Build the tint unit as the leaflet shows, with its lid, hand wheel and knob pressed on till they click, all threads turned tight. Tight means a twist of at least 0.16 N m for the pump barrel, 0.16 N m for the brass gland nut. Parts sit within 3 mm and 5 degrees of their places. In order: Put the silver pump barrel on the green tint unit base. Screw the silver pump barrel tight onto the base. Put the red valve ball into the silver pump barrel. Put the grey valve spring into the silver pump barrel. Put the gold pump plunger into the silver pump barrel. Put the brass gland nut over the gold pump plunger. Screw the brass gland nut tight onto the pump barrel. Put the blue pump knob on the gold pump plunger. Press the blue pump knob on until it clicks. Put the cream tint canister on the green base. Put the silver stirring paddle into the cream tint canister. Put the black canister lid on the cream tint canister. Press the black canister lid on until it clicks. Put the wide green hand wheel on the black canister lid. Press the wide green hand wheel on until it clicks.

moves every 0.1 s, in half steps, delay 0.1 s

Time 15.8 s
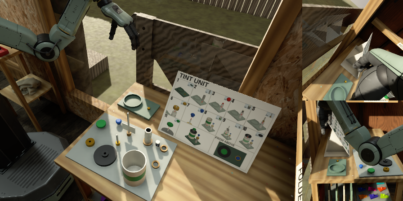C545 R478613466500600500591500459115t519487648i527625649m505626650r484626645e395617449

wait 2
Ri501500500m501500500r500488501
Ri502500500m502500500r500451492
Ri503500500m502500500r502431465
Rm502500500r503443438
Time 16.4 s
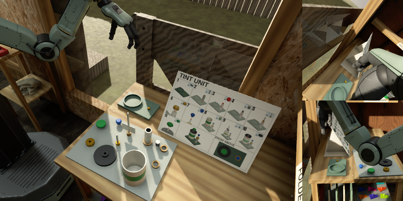C545 R478613466500600500591500459115t519487648i528625649m506626650r484604646e395617449

Rr504475447
hold
Rr500500492
Ri500499500
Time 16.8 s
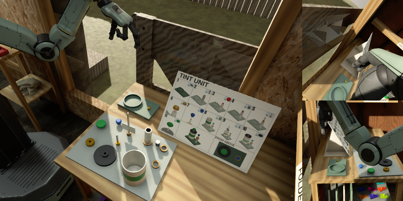C545 R478613466500600500591500459115t519487647i530625649m508626650r487548581e395617449

R504506485500498500500t500504501i500494501m500496500
R514518462500492500500t500507501i500491501m500493500
R523532437500484500500t500509501i500489500m500490500
R531544414500478500500t500510500i500490500m500490500
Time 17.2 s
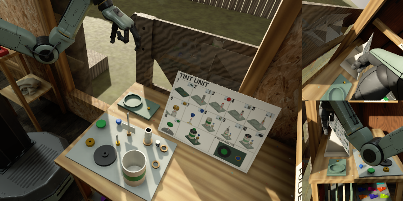C545 R480616460500600500593500463107t520493649i530616650m508620650r487548580e395619446

R535548402500472498500t500510500i500490500m500490500
R535550400500466498500t500510500i500490500m500490500
R535552400502462498500t500510500i500490500m500489500
R537552399502460498500t500511500i500490500m500489500
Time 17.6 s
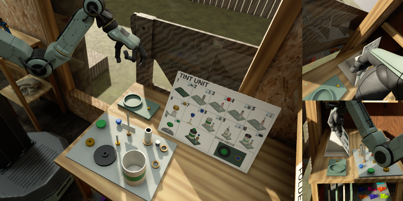C545 R487625442500600499598500482083t520504649i530604650m508608650r487548580e394625430

R537552397500458498500t500511500i500490500m500489500
R537552397500458498500t500510500i500495500m500489500
R537552397502458496500t500508500i500495500m500495500
R537550399502458496500t500502500m500496500
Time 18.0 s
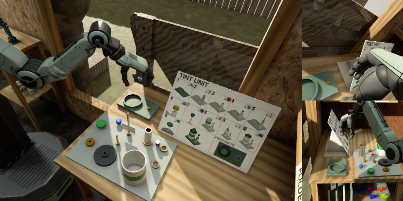C545 R496638416501600500598499518055t520519649i530593650m508592650r487548580e394627413

R536548403502462498500t500503500
R533546412502468498500t500503499i500497499m500497499r500500499
R529544420500472498500t500512498i500493499m500493498r500500497
R525538433500478498500t500501500i501500500m500499500r499500500
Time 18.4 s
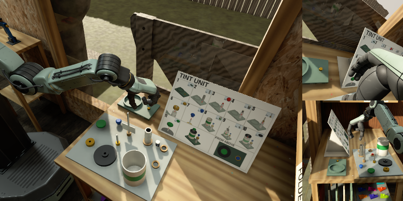C545 R504649396502600501590498545046t520523648i530588650m508589649r487548579e398620398

R522532443500484498500t500497501m500502501r500500501
R520532447500486498500
R515534456500488498500i500502500
R511536469500492498500
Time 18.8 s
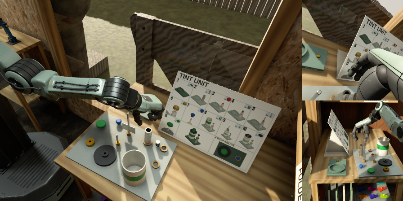C545 R508657383502600502583497556047t520523649i531589650m508589650r487548579e403610389

R506524485500496498500
hold
R500498500
hold
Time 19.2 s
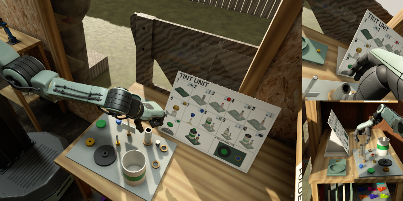C545 R510661380503600502581496558048t520523649i531590650m508589650r487548580e405605386

hold
hold
R502522500
R502544502
R502548502
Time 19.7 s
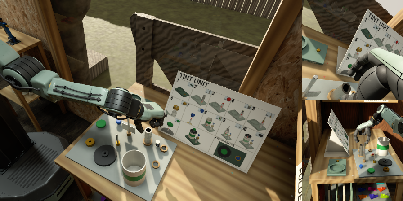C545 R510663380503600502581496558048t520523649i531590650m508589650r487548580e405605385

R502538500
R500520500
R500504500
hold
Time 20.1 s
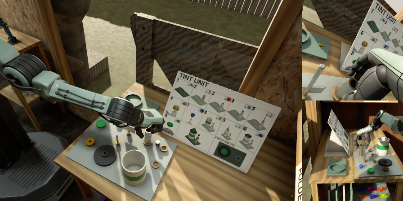C545 R510671380503600502581496558048t520523649i531590650m508589650r487548580e406604385

hold
Rt500503500i500499500m500498500
Rt500506500i500495500m500495500
hold
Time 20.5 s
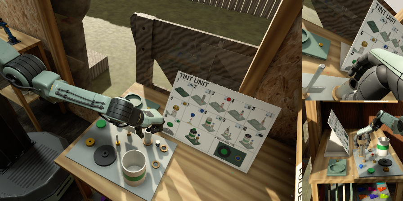C545 R510671380503600502581496558045t520524649i531589650m508588650r487548580e406604385

Rt500505500i500495500m500495500
Rt500504500i500495500m500495500
Rt500504500i500495500m500495500
Rt500504500i500495500m500495500
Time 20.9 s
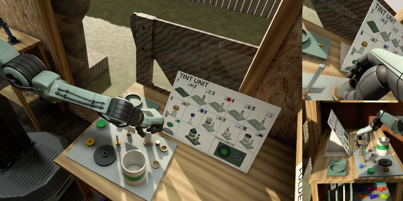C545 R510671380503600502581496558032t520531649i531582650m508581650r487548580e406604385

Rt500505500i500495500m500495500
R500500500t500505500i500495500m500495500
Rt499500500i500495500m501500500
Rt500505499i499498500m500498499
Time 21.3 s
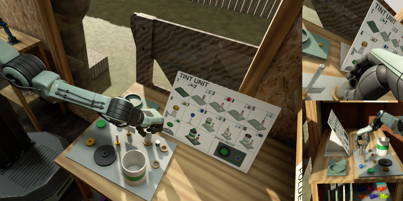C545 R510671380503600502581496558024t520534649i531577650m508577650r487548580e406604385

Rt501516495i499495498m500493497r500500497
Rt502524493i498491497m499489496r500500496
Rt502518495i499492498m499491497
Ri499492497r500500497
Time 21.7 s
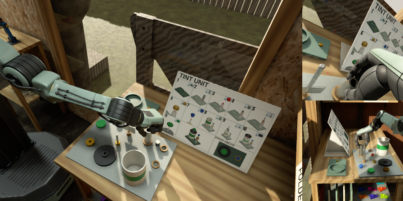C545 R510671380503600502581496558022t520536649i531576650m508577650r487548577e406604385

Rt501518494m500491496r500500497
Ri498492497r500500497
Rr500501497
Rt501519494i498491497r500501497
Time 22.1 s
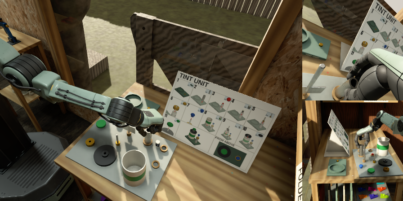C545 R510671380503600502581496558021t520536648i531576649m508576649r487548573e406604385

R500496500m500490496r500501497
R500476500t501520494i499490497r500501497
R501456506500498500500
R499454530500492500500t501521493r500501498
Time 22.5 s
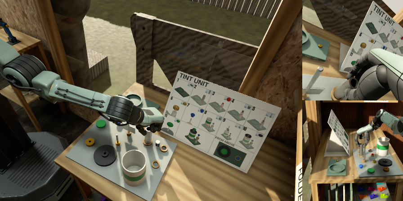C545 R510669380503600502581496558021t520536648i531576649m508576649r487550569e406604385

R498462559500488500500t501523493i498489497m499489496r499502499
R500476591500482502500t501524492m499488495
R502488612500476502500
R503496620500472500500
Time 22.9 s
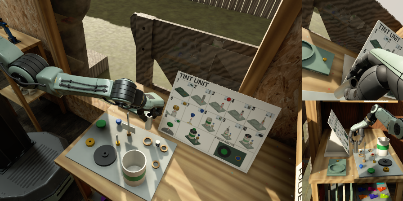C545 R510661396502600502574497567020t520537648i531576650m507576649r486552567e406606391

R501500621500472500500
R500504613500476500500
R499508601502480500500
R500518572502486500500
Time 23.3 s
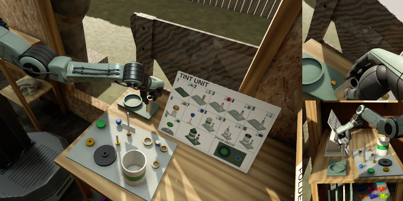C545 R511661422502600502559497581020t520537648i531576650m507576649r486552567e410605402

R500524540500492500500
R500516514
R498504502502500500500
hold
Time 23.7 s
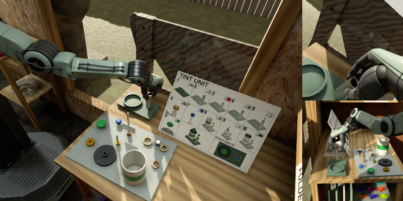C545 R511665430502600502555497584020t520537648i531576650m507576649r486552567e412602407

hold
hold
R500506496502500498500
R499510494
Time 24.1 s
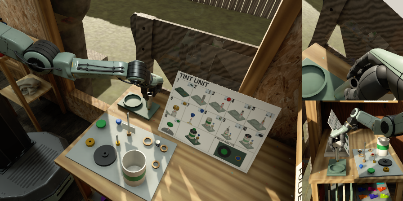C545 R511665430502600503555496584020t520537648i531576650m507576649r486552567e412602407

R500510496
R500506498
R500508500t500523492i498488496
R500508500
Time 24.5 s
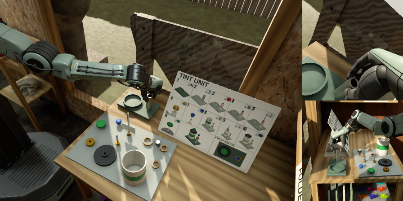C545 R510668429503600504555495584020t520537648i531576650m507576649r486552567e411603407

hold
R500502500
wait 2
R500502500500516500500
R500502500500530500500
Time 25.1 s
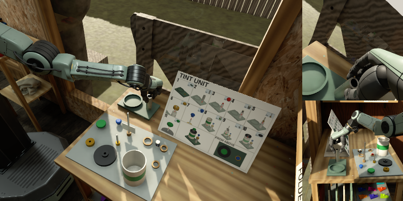C545 R510668429503600504555495584020t520537648i531576649m507576649r486552567e412603407

R498500500500536500500
R500502502500546500500
R500502502500556500500
R498502502500560498500
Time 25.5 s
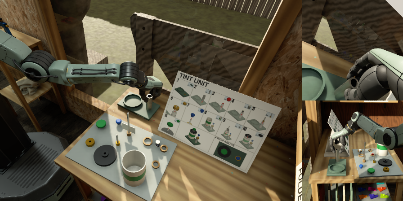C545 R510668429503600503572495569020t520537648i531576649m507576649r486552567e403616410

R500502502500560498500
R500502502500558500500
R500502502500556500500
R500502502500550500500
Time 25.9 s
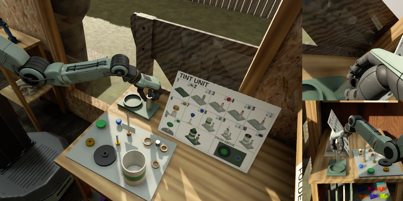C545 R510668429505600502595495530020t519536648i531576649m507576649r486552567e394626416

R500502502498540500500
R500502500498524500500
hold
hold
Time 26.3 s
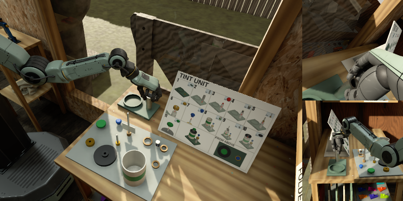C545 R510669430505600500600495494020t519536648i531576649m507576649r486552567e392628420

Rt501519495i498491498m500491497
R500502500t500507498i499497499m500496499
Rt500499500i500500499m500500499
Ri500501500m500501500
hold
Rt500499500i500501500m500501500
R494498501t500498500i500502500m500502500
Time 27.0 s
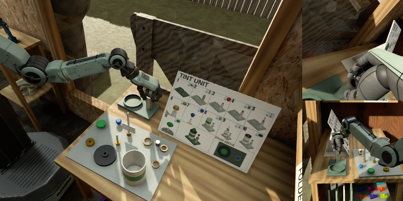C545 R510669429505600500600495494024t519534648i531578650m507578649r486552567e392628420

R488496501t500493500i500507500m500507500r500499503
R486494502500500502500t500490500i500511500m500511500r500499506
R486492502t500489500i499514499m501514499r500499506
R488492501t500489500i499516499m501515499r500499506
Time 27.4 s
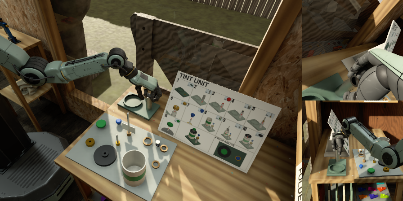C545 R508668430505600500600495494039t519528648i531586650m507586650r486551571e391629420

R488496499t501489500i500510500m501510500r501498505
R488496499500500502500t501489500i500507500m500507500r501498505
R488496501t500489501i500506501m500506501
R492494501t500493500
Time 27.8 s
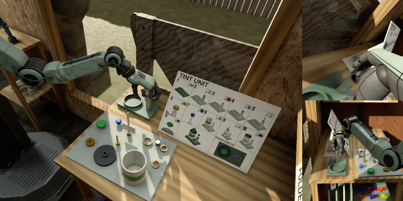C545 R506667430504600500600496494066t519516648i531601649m508600649r486549577e389630420

Rm500503500
hold
hold
R495500494
R491500489
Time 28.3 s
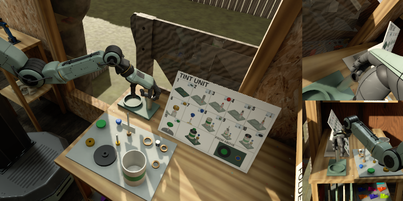C545 R504666430504600500600496494080t519507649i531606650m508606650r487548579e389631420

R492500483
R496502478i500499500
R489502475
R481502474i500496500
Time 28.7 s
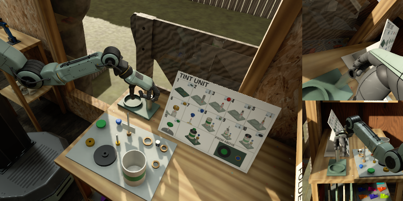C545 R503666427504600500600496494081t519507648i531608650m508606650r487548579e387632419

R472500483i500495500
R465500494i500494500
R465502508i500493500
R470502519
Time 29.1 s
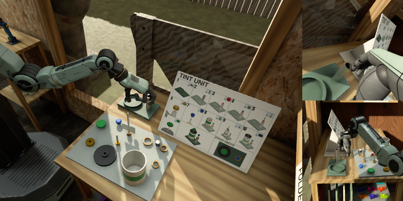C545 R498667422504600500600496494081t519507648i530609650m508606650r487548579e383636417

R479502530i501495500
R490502537
R498502538i502501500
R504500536i501503500
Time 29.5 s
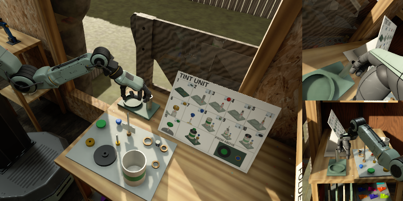C545 R493667428504600500600496494077t519507648i530601650m508606650r487548579e379638419

R506500538i500504500
R513502541
R524504538m503508501
R533506524m503512501
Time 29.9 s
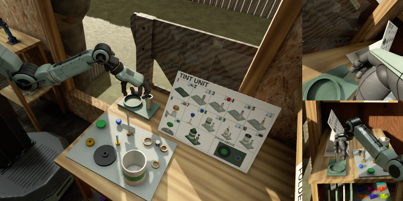C545 R493666433504600500600496492075t519507648i531604650m505598649r487548579e380637422

R539506506m503515501
R537504492m501514501
R530500479m500508501
R519498470m499502500
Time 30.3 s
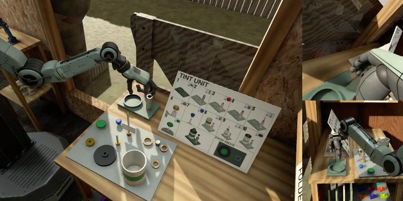C545 R501667437504600499600496494081t519507648i531605650m510610650r487548579e386633424

R509498469m499495500
R499500470m499494499
R498500468m499495500
R498500466m499496500
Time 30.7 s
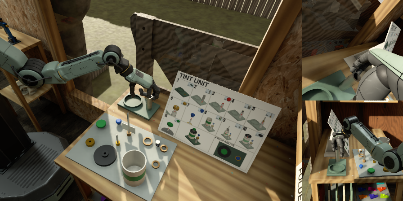C545 R503667430504600500600496494081t519507648i531605650m509609650r487548579e387632420

R490500467m499499500
R479502472i499497501
R470502483
R465500496i500495501
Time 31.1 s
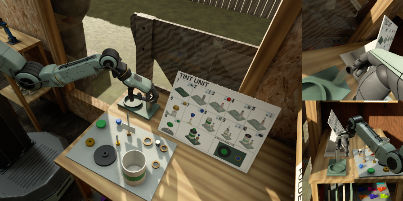C545 R501667423504600500600496494082t519507648i531609649m508606650r487548579e386634417

R467502508i500494500
R472502519
R481500530i501495500
R490502537i502498500
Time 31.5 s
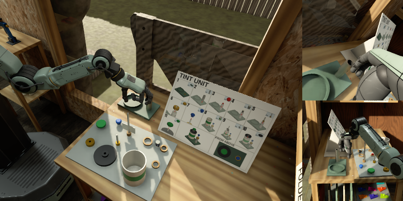C545 R494667424504600500600496493079t519507648i529604650m508606650r487548579e380638417

R498502538
R504500538i502503500
R506500538i501504500
R511502541i500503500
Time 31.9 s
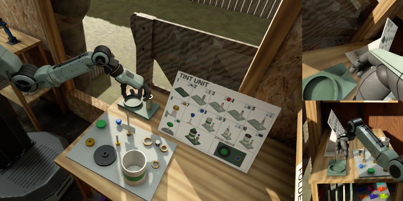C545 R493667430504600499600496493077t519507648i531602650m505603649r487548579e379638420

R522504538500496502500m503507501
R533506526m503511502
R539508508m504515502
R539506492i500501500m503516501
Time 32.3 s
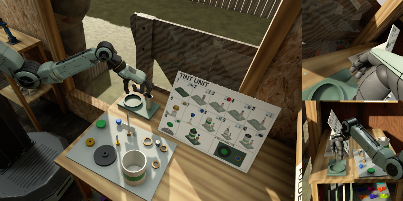C545 R496666438504600499600496493075t519507648i531605650m508597649r487548579e382635424

R532502478m501510500
R521498470
R514496466m498496500
R511498471m498494500
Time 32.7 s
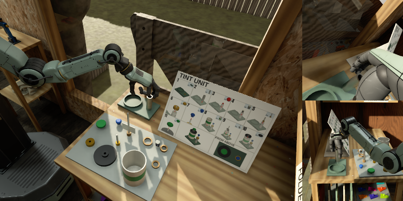C545 R503667434503600500600497494083t520507648i531606650m511613650r487548579e388631422

R506498483m498494500
R501500494
hold
hold
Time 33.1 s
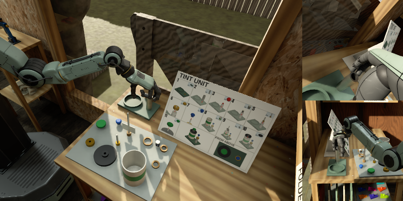C545 R505667429503600500600497494080t519507648i531606650m508606650r487548579e389631420

R494500499
R489500493
R490498485
R496500478
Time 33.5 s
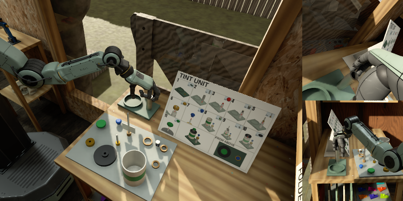C545 R503667429503600500600497494080t519507648i531607650m508606650r487548579e388632420

R489502473i499497500
R481500472i498495500
R472500481
R465502494i499492501
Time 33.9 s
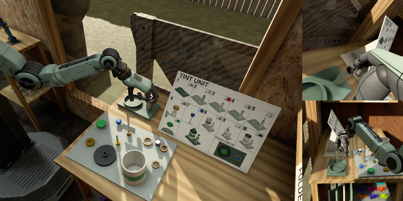C545 R502667425504600500600496494082t519507648i532611649m508606650r487548579e386633418

R465504510i500493501
R468502522i501493501
R479502530
R490502535
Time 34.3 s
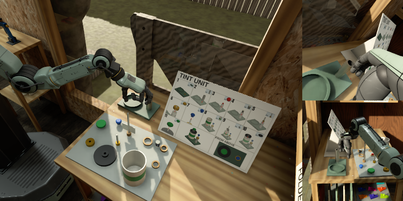C545 R494667424504600500600496493078t519507648i529603650m508606650r487548579e380638418

R498502534i502501500
R502500534i501503500
R506500536i500504500
R512504539m503504500
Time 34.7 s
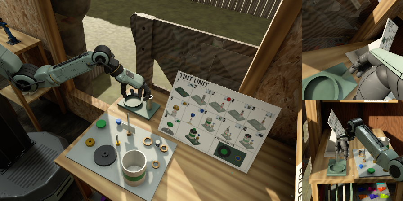C545 R493667431504600499600496493076t519507648i531602650m505603650r487548579e379638421

R522504536m503508500
R533506523m503511500
R539506504m502512501
R535504490m501510501
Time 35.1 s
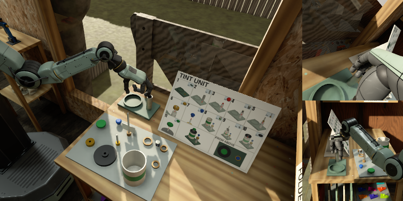C545 R497667438504600499600496494077t520507648i531605650m509601649r487548579e382635424

R528498481m500506500
R519498472m499502500
R509498469m499499500
R498500466m499495500
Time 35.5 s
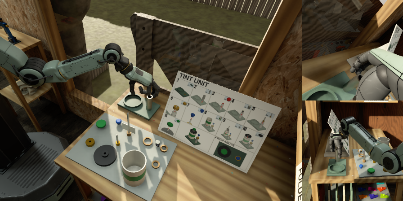C545 R503667434503600500600497494082t520507648i531605650m510612650r487548579e388631422

R498500466m499495500
R498500466m499495500
R490500467i499498499
R479502470m500499500
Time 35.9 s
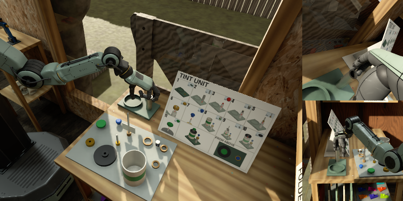C545 R503667427504600500600496495082t519507648i532609650m508606650r487548579e387632419

R470502481i498494500
R465502494
R465502508i500492501
R468502520i501493500
